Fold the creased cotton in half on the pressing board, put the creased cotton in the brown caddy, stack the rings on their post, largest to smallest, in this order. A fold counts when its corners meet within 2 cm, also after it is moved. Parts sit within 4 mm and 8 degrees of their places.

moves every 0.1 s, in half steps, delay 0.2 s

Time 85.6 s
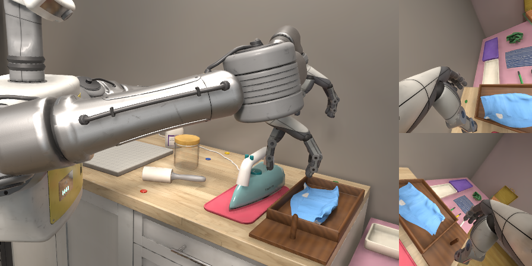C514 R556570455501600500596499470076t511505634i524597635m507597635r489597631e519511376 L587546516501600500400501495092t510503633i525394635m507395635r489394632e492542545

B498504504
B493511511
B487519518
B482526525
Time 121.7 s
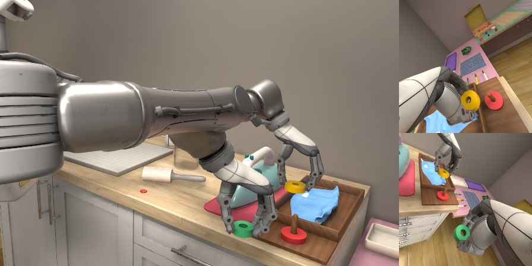C514 R523583405502600500599499516032t514525634i524574635m507573635r489567632e452517327 L563582457501600500406501535043t513481634i525421636m507422636r489429631e473554524

Rt500525493 L496498494t502479496
Rt500525493 L496498500500498500500t502479496
Rt500525493 L496496502t502479496
Rt500525493 Lt502479496
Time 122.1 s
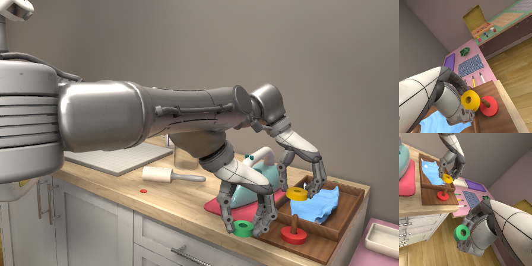C514 R523583405502600500599499516032t514525634i524574635m507573635r489567632e452517327 L562583452501600499406501535043t513481634i525421636m507422636r489429631e474554520

Rt500525493 Lt502479496
Rt500525493 Lt502479496
R496496504t500525493 L498498506t503479496i498513497
Rt500525493 Lt503479496
Rt500525493
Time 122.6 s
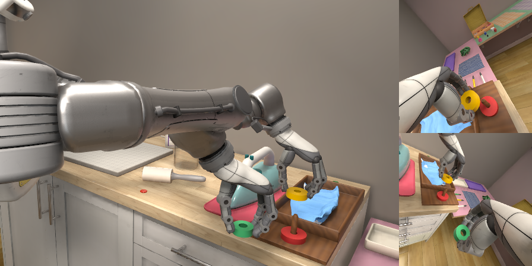C514 R523583405502600500599499516032t514525634i524574635m507573635r489567632e452517327 L562583452501600499406501535043t513481634i525421636m507422636r489429631e474554520

Rt500525493 Lt503479496
Rt500525493 Lt503478496
Rt500525493 Lt503478496
Rt500525493 L496498500t503478496
Rt500525493 L496502496t503478496
Rt500525493 L494510486t503479496
Rt500525493 L494516478
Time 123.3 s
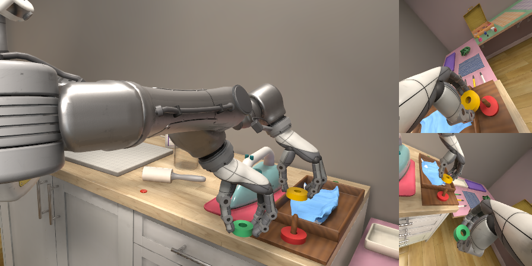C514 R523583405502600500599499516032t514525634i524574635m507573635r489567632e453517327 L562584452501600499406501535043t513481634i525421636m507422636r489429631e474554520

Rt500525493 L494522478
Rt500525493i499483495 L492524482
Rt500525493 L494524490
Rt500525493 L496524498
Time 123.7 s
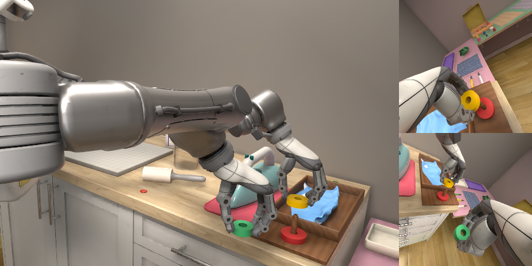C514 R523583405502600500599499516032t514525634i524574635m507573635r489567632e453517327 L562588448501600499406501535043t513481634i525421636m507422636r489429631e473556517

Rt500525493m500493498 L496526500
Rt500525493 L496528502e498512494
Rt500524493 L496532502e498510496
Rt500524493 L496534502
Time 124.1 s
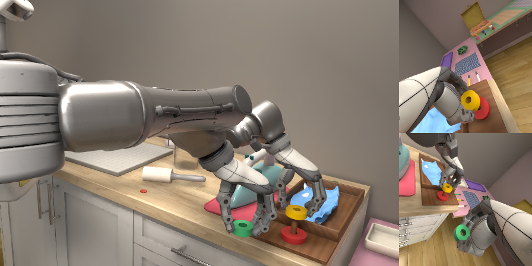C514 R523583405502600500599499516032t514525634i525574635m507573635r489567632e453517327 L562594447501600499406501534043t513481634i525421636m507422636r489429631e473560515

Rt500524493 L496534502
Rt500524493 L496530502
Rt500524493 L496520502
Rt500524493i498484495 L496510502
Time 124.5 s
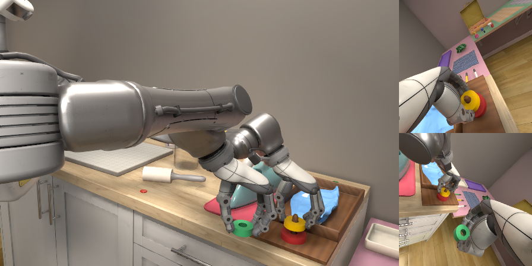C514 R523583405502600500599498516032t514525634i525574635m507573635r489567632e453517327 L562602447501600500406501534043t513481634i525421636m507422636r489429631e472563516

Rt500524493 L496502502
Rt500524493
Rt500524493
Rt500524493 Lt503478495
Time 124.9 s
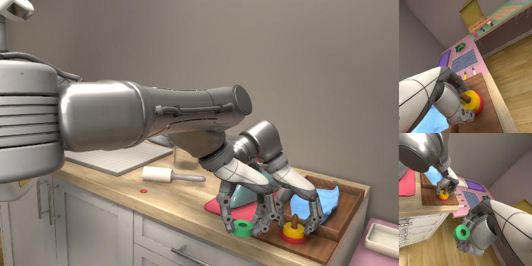C514 R523583405502600500599498516032t514525634i525574635m507573635r489567632e453517327 L561605447501600499406501535043t513481634i525421636m507422636r489429631e471565515

Rt500524493
Rt500524493 Le504484500
Rt500524493 Lt503477495i499514497m499508498e510464508
Rt500524493 Lt503476495e512450512
Rt500524493 Le510446510
R498496502t500524493 Le510444504
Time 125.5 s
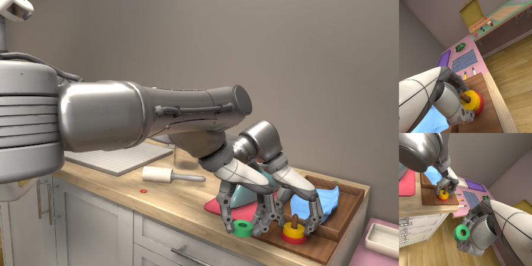C514 R523583405502600500599498516032t514525634i525574635m507573635r489567632e453517327 L562605447501600500406501534043t513481634i525421636m507422636r489429631e472562517

R500496504t501524493 L498498502t502485498i499509499m500505499e506450500
R506498510t501524493 Lt500497500i500501500m500501500
R516498522t501524493 L496496502t500501500i500499500m500499500r500499500
R530498536t501524493 L496494502
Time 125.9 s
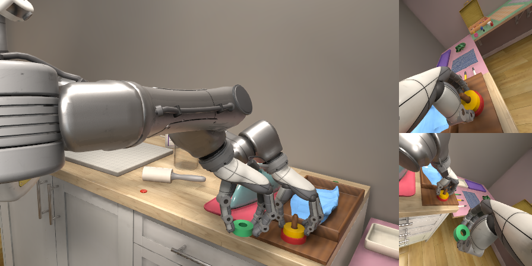C514 R523583405502600500599498516032t514525634i525574635m507573635r489567632e453517327 L562605447501600500406501534043t513481634i525421636m506422636r489429631e474550520

R544498548t501524493 L496488502t500500499i500499500m500499500r500498500
R558498562t501524493 L496478502t500501500i500499500m500499500r500498500
R566496570t501524493 L494468502t499503500i500496500m500496500r500496500
R572496576t501524493e570512580 L492458504t499506500i500492500m500491500r500490500
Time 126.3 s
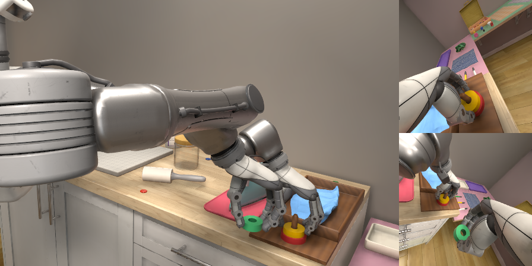C514 R530583412501600500599499516032t514525634i525574635m507573635r489567632e460519333 L562604447501600499406501534047t513483634i525419636m506421636r489427631e474549520

R574498578t501524493e566512584 L484452510i500492500m500491500r500488500
R572498578t501524493 L468450520t500502500r500488500
R566498572500498498500t501524493i498483495 L452456530e494466556
R556496562t501524493m500492497 L434464540r500496500
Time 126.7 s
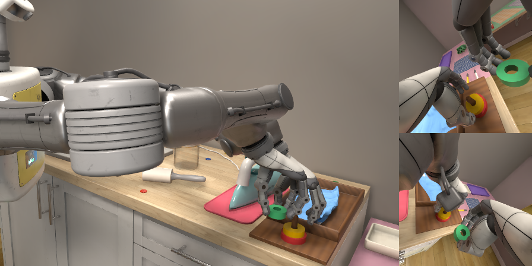C514 R546583427500600500599500516032t514525634i525574635m507573635r489567632e475522348 L560596447501600499406501534060t512488634i525412636m506412636r489418632e475545523

R544496548t501524493 L420472548
R528496532t501524493 L410480554e478488592
R516496520t501524493 L406484558e472488592
R506496510t501524493 L404486558e468492588
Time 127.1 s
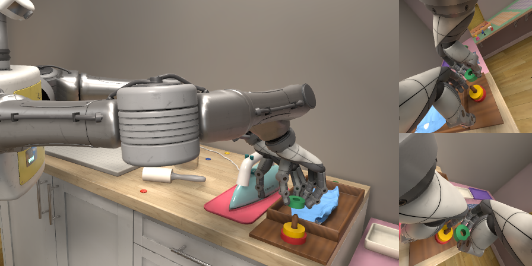C514 R559583439500600500599500517032t514525634i525574635m507573635r489567632e484524363 L548589455502600499406502534062t512488634i525410636m506410636r489410632e472539539

Rt501524493 L404486558e464488580
Rt501524493 L406486556e462492576
Rt502524493 L414488552e462494568
Rt502524493 L428488544e466490556
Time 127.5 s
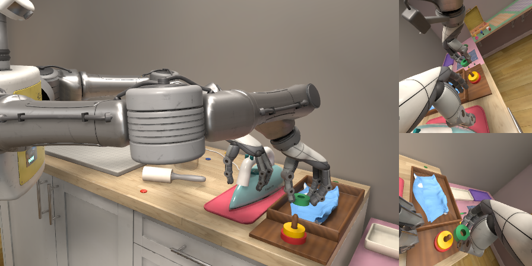C514 R562583442501600500599499517032t514525634i525574635m507573635r489567632e485525366 L529585468503600499406503534062t512488634i525410636m506410636r489410632e466536559

Rt502524493 L444492534
Rt502524493 L462492524
Rt502524493 L476496514
Rt502524493
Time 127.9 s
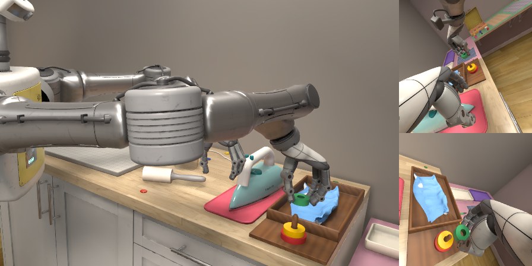C514 R562583442501600500599499517032t514525634i525574635m507573635r489567632e485525366 L514583477502600499406502534062t512488634i525410636m506410636r489410632e458535571

Rt502524493
Rt502524493
Rt502524493
Rt502524493
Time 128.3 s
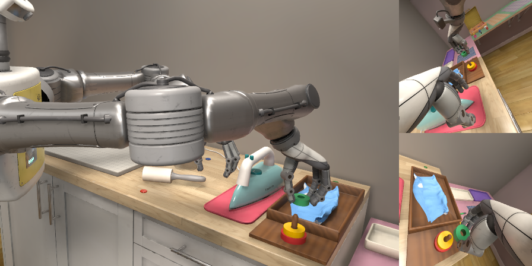C514 R562583442501600500599499517032t514525634i525574635m507573635r489567632e485525366 L511583479501600499406501534062t512488634i525410636m506410636r489410632e457534573

Rt502524493
Rt502524493
Rt502524493
Rt502524493
Rt503524493 L498498500
Rt503524493
Rt503524493
R496502502t503524493
R496506506t503524493
R496514512t503524493
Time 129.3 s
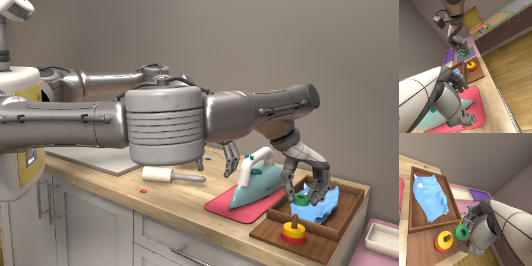C514 R562583442501600500599499517032t514525634i525574635m507573635r489567632e485525366 L511583479501600499406501534062t512488634i525410636m506410636r489410632e457534573

R496522514t503524493
R494528514t503524493
R494528510t503524493
R496528504t503524493
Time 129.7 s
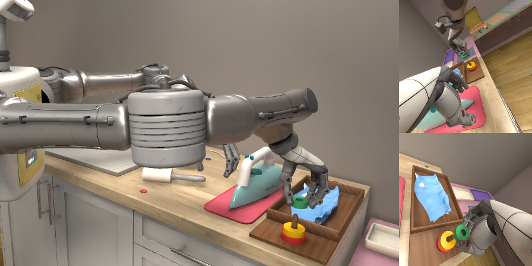C514 R561587444501600500599499517032t514525634i525574635m507573635r489567632e487527368 L511583479501600499406501534062t512488634i525410636m506410636r489410632e457534573

R496526500t503524493i497483495
R496528500t503524493
R496530502t503524493
R498530502t503525493
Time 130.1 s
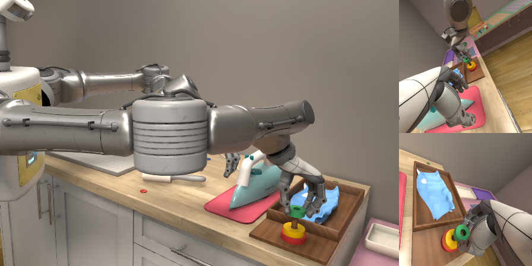C514 R561593445501600500599499517032t514525634i525574635m507573635r489567632e487530368 L511583479501600499406501534062t512488634i525410636m506410636r489410632e457534573

R498526500
R498518500
R496510500
hold
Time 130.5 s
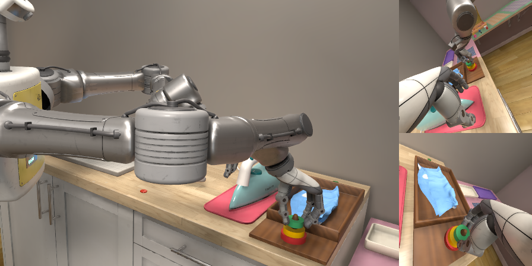C514 R561601445501600500599499517032t514525634i524574635m507573635r489567632e488534369 L511583479501600499406501534062t512488634i525410636m506410636r489410632e457534573

hold
R498498500
hold
R498498500
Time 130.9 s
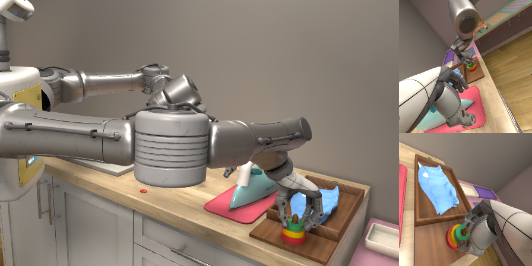C514 R561602445501600500599499517032t514525634i524574635m507573635r489567632e488534369 L511583479501600499406501534062t512488634i525410636m506410636r489410632e457534573

R500498498
hold
hold
Rt503522495i499486496m499493498
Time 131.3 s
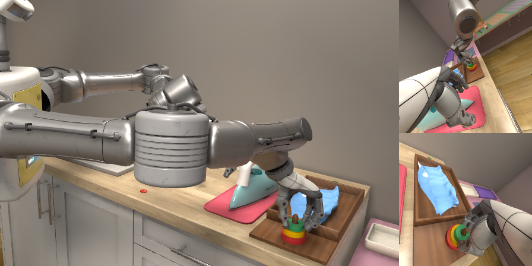C514 R561602445501600500599499517032t514525634i524574635m507573635r489567632e488534369 L511583479501600499406501534062t512488634i525410636m506410636r489410632e457534573

Rt501509498i500494499m500497499
R498494500t500499500i499500500m501500500
R496490500i499501500m500501500r500501500
R496482500m500501500r500502500
R496472500t500500499i500501500m500501500r500502500
R496458502t500499500i500502500m500502500r500503500 L496498500
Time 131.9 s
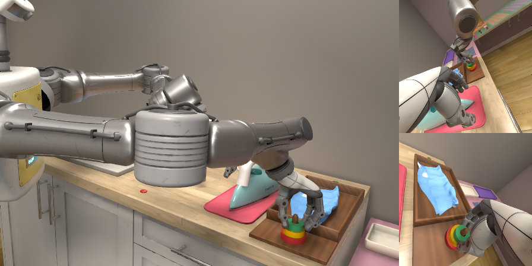C514 R561601445501600500599499517036t514523634i524575636m507574635r489568632e487534369 L511583479501600499406501534062t512488634i525410636m506410636r489410632e457534573

R494446502t499495500i501506500m500507500r500508500
R490438500t499493500i501509500m500510500r500514500
R484434498t499493500i501508500m499510500r500515500
R480434496i500505500
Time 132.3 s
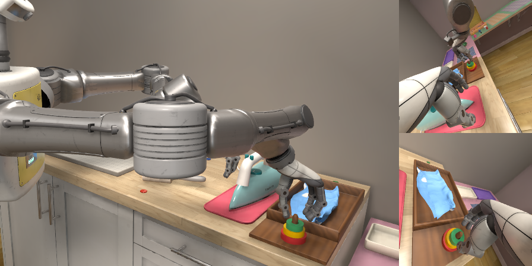C514 R561591445501600500599499517043t514520634i524580636m507579635r489575632e487528368 L511583479501600499406501534062t512488634i525410636m506410636r489410632e457534573

R478440496t500498500
R482454498
R488470500
hold
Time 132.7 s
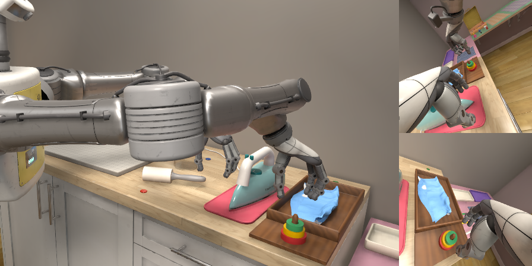C514 R558580444502600500599498517056t513515634i525586636m506587635r489587632e485523366 L511583479501600499406501534062t512488634i525410636m506410636r489410632e457534573

hold
R498498500
hold
hold
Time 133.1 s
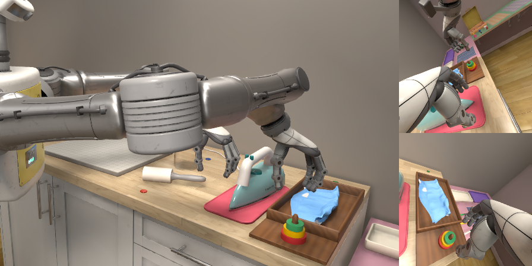C514 R556576444501600500599499517056t513515634i525586636m506587635r489587632e484521365 L511583479501600499406501534062t512488634i525410636m506410636r489410632e457534573

hold
hold
hold
hold
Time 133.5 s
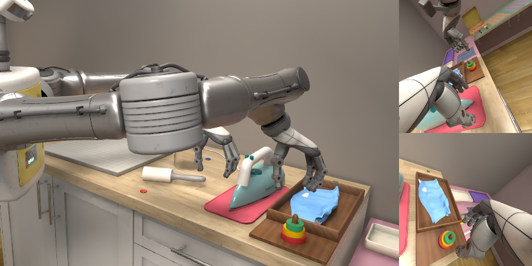C514 R556576444501600500599499517056t513515634i525586636m506587635r489587632e484521365 L511583479501600499406501534062t512488634i525410636m506410636r489410632e457534573

hold
hold
hold
hold
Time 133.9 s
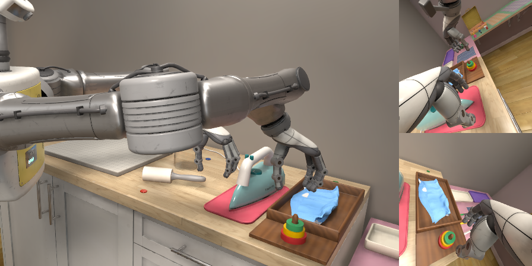C514 R556576444501600500599499517056t513515634i525586636m506587635r489587632e484521365 L511583479501600499406501534062t512488634i525410636m506410636r489410632e457534573

done
